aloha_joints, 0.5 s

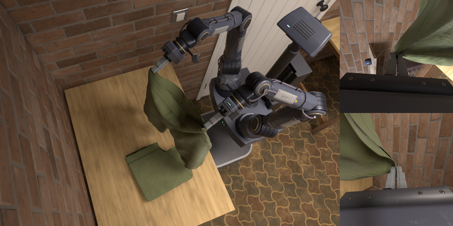R joints -63 15 -42 61 -13 53 -86, 562 -99 571, 85 23 -47, 46 12 88, 2. L joints 60 -14 86 72 -40 67 -55, 467 190 584, 85 22 -48, -47 -11 -88, 3. Torso joints 524. Base. Camera 762 417 1448, -20 -34 -92, -93 37 6
[1.053, -0.240, 1.507, 1.255, -0.703, 1.162, -0.954, 0.03, -1.096, 0.265, -0.727, 1.070, -0.223, 0.921, -1.508, 0.02, 0.524, 0.000, 0.000, 0.000]

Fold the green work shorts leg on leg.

[1.026, -0.238, 1.537, 1.228, -0.662, 1.235, -0.986, 0.00, -1.181, 0.180, -0.757, 1.107, -0.347, 1.020, -1.431, 0.00, 0.524, 0.000, 0.000, 0.000]
